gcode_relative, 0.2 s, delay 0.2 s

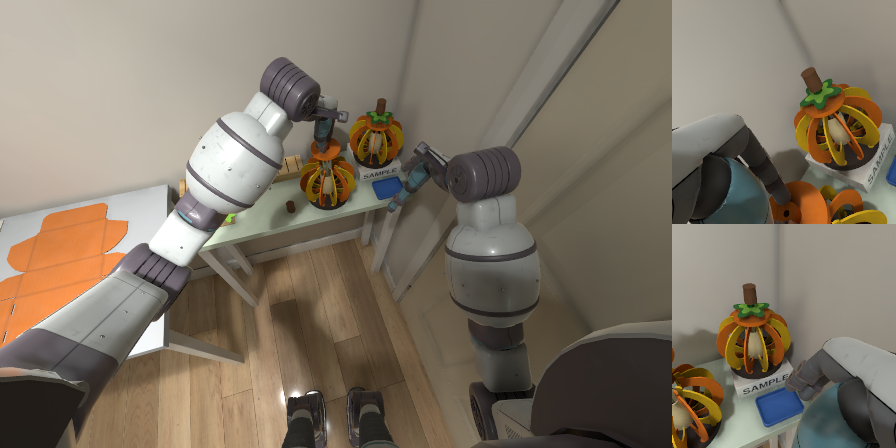R 537 -197 211, 12 46 -88, 88 -46 -12, 119, tips 21 -14 152, 30 130 154, 6 130 155. L 686 -12 229, 1 0 -100, -95 32 -1, 9, tips 21 -38 153, 23 -79 155, 9 -56 78. Base. Camera 114 -6 758, 51 -3 -86, -6 -100 0

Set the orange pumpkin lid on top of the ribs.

T2 G91 G1 X0.0 Y-0.7 Z-1.8 A0.0 B0.0 C0.0 S0.0
